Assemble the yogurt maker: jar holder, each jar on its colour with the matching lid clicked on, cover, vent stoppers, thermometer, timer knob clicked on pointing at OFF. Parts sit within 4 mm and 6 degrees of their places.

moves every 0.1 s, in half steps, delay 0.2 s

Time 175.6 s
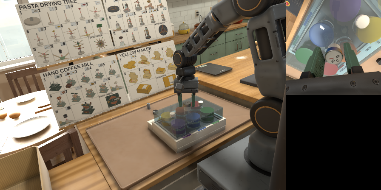C523 R537601440498599486402501521041e577502390

R493448512501520498500
R487462520502530497500
R482480526502534497500
R480494525502536497500
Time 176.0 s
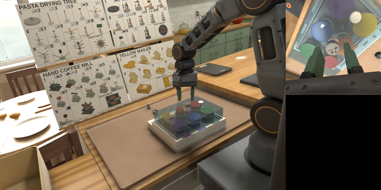C523 R536592442497599487405501531041e579501387

R483504525502536497500
R483510525504536495500
R483512525505536497500
R481514524504536498500
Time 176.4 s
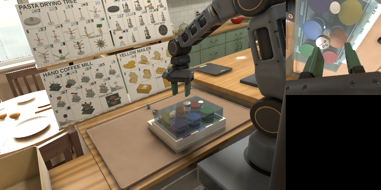C523 R532591447497599490417503556044e576502391

R483514525502536497500
R482516526502538497500
R482516526504536498500
R484514523505536497500
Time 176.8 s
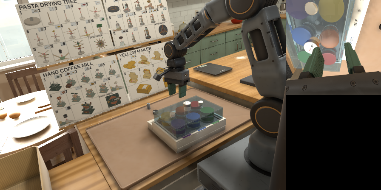C523 R528595453497600494436503577044e573505396

R484514523504536495500
R483516525502536497500
R482516526504536498500
R483514525504536498500
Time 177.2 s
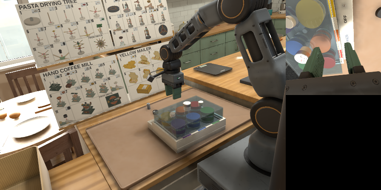C523 R524598458499600497459502591044e569507400

R483514522502538497500
R483514525503538500500
R483516525502536501500
R484516523502536501500
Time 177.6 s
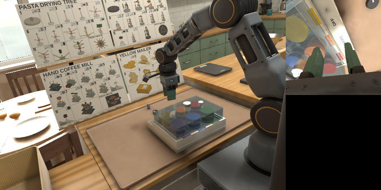C523 R521601463500600500487500599044e565510405

R481514524503536502500
R481514524502536504500
R483514522502536504500
R484514523502536504500
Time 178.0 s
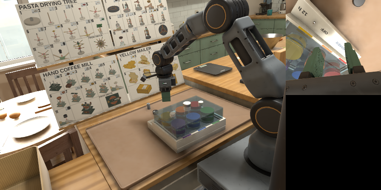C523 R517604469499600502514498599044e562514409

R483514525502536504500
R483514525502536501500
R481514524502536501500
R483514522502536504500
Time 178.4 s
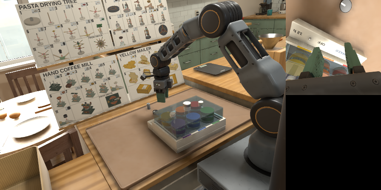C523 R513608474497600504544498590044e559518413

R484516523502536504500
R483518525502538504500
R481518524503536502500
R483520522503536502500
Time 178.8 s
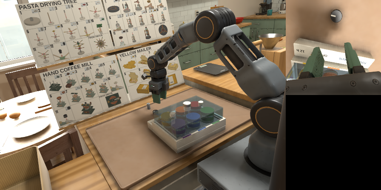C523 R509611479496600506565498576044e556522417

R484526523502536504500
R484534523500536503500
R487542520500530503500
R489548514502522501500
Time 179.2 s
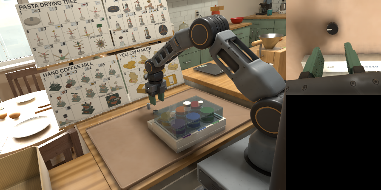C523 R506616484496600508583499555044e553528421

R494532508502512501500
hold
hold
hold
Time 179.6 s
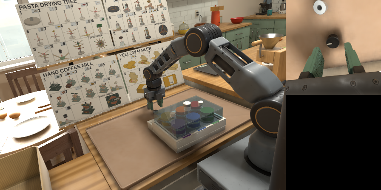C523 R503624487496599509590499543044e550532423

hold
R500518503
R499536504
R498542503
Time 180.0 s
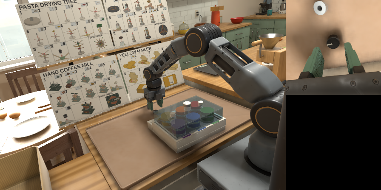C523 R504625487496599510590500543044e550533424

R499536502
R500520500
hold
hold
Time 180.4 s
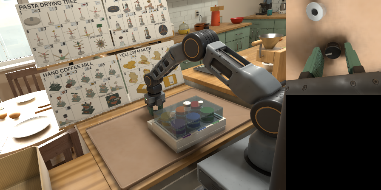C523 R503633487496599509590500544044e549537426

R500500500500500500476
hold
hold
hold
hold
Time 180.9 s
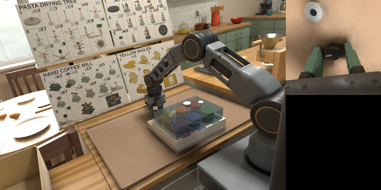C523 R503633487496599509590500544042e549537426

hold
hold
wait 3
R500478497500494500500
R501458496500486500500
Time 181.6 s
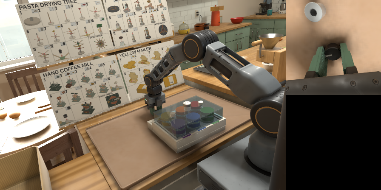C523 R503633487496599509590500544029e549537426

R502458491500476497500
R501472488500468497500
R500482487500464497500
R501486488500462497500
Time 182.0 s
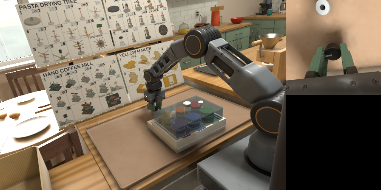C523 R503626486496600509583499555029e550532423

R501490488497462498500
R501492488497464498500
R501492488500464497500
R501494488500464497500
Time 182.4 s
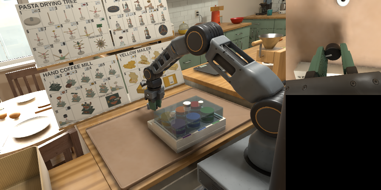C523 R504623483495600506564498577029e551530422

R501496488500464497500
R501496488500464497500
R501496488500464497500
R501496488497464498500
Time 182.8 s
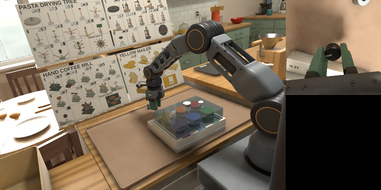C523 R504622481496600505541497591029e551529420

R501498488497462498500
R501498488500462497500
R503498487500464497500
R501496488500464497500
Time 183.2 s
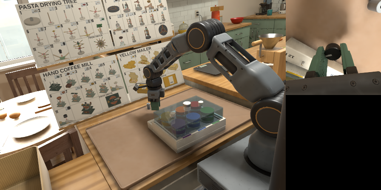C523 R504621478497600502510498600029e551528420

R501496488500464497500
R501496488500464497500
R501498488498464499500
R501498488498464499500
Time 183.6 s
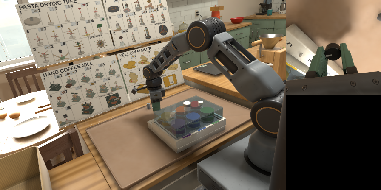C523 R505620475499600501486498599029e552526418

R503498487498464499500
R503496487498462499500
R501496488498464499500
R501498488498464499500
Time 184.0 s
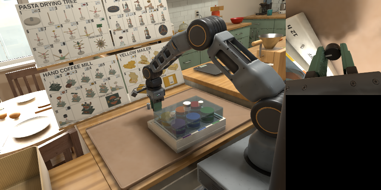C523 R505620473499600500459500591029e552525417

R501498488497464500500
R500496487497464500500
R500496487499464502500
R501498488499464502500
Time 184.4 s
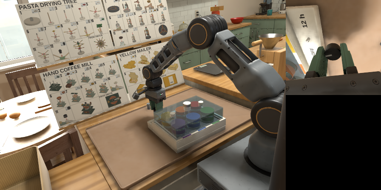C523 R505619470500600498435502576029e552524416

R501498488496464502500
R501498488496462502500
R501496488497462500500
R501496488497464500500
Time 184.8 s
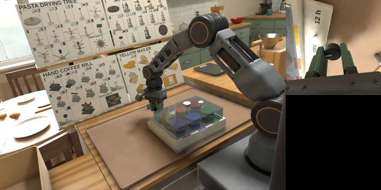C523 R505619467500600496417502555029e552523415

R501498488497464500500
R501498488497464500500
R501498488499464502500
R501500488499464502500
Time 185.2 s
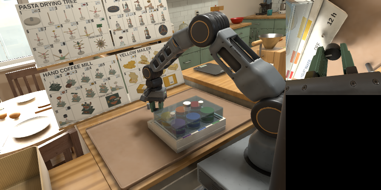C523 R506618465501600494404503529029e553522414

R501498488497464500500
R501498488497464500500
R501498488496462502500
R501500488496464502500
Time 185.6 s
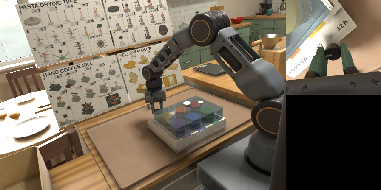C523 R506618462502600493400502502029e553521413

R501502488499464502500
R503502487499464502500
R501506488497468500500
R501512493497476500500
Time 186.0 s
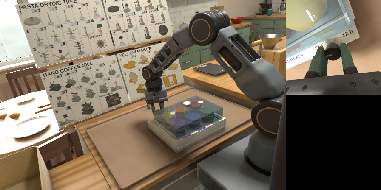C523 R506618460503600492403501474029e553521412

R501510496500486500500
hold
hold
hold
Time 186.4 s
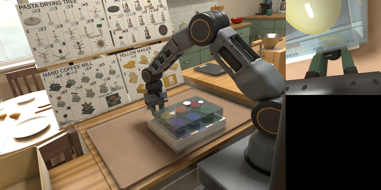C523 R507620458504600491409500459029e552521412

R499506502500502500500
R499512502500504500500
R499518502
R502520501
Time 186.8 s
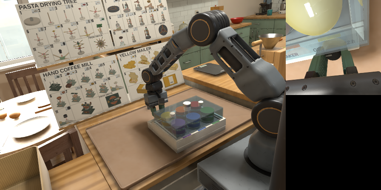C523 R506621458504600491408501461029e552522412

R502524501
R500524500
R500516500
hold
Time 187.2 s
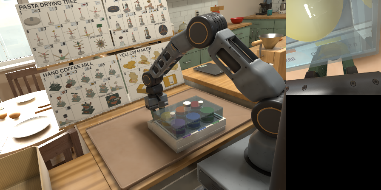C523 R507624458504600491408500461029e551523414

R500504500
R500494500
R500492500
hold
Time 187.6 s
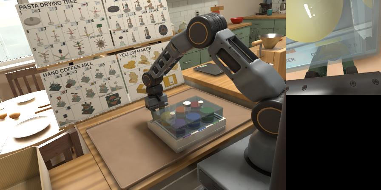C523 R507624458504600491408500461029e551523413

hold
R500496500
R500500500500500500510
R500500500500500500508
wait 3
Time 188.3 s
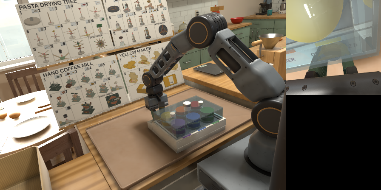C523 R506624458504600491408500461039e551523413

hold
hold
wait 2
R500482500
R500462500
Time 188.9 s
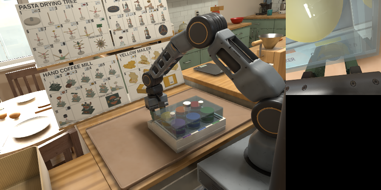C523 R506624458504600491408500461037e551523413

R502436501
R502416501500500500540
R500408500502500501540
R498406499504500501540
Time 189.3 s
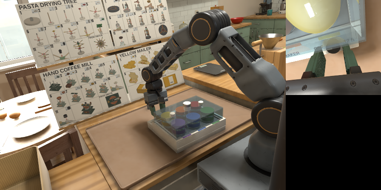C523 R507614458504600491408500461037e554518409

R501408498508500503540
R502412497509500505540
R501430498509500505540
R500456500506498502534
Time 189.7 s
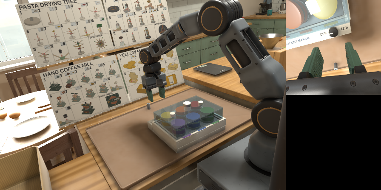C523 R507593458502600496408500461056e561511402

R500478500504500501500
hold
R500500500500500500500
hold
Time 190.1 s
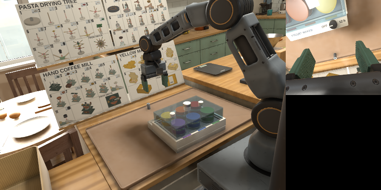C523 R507585458500600501408500461092e563509399

R500500500
hold
hold
hold
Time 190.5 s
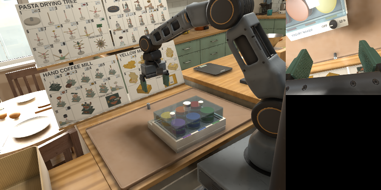C523 R507585458500600500408500461094e563509400

hold
hold
hold
hold
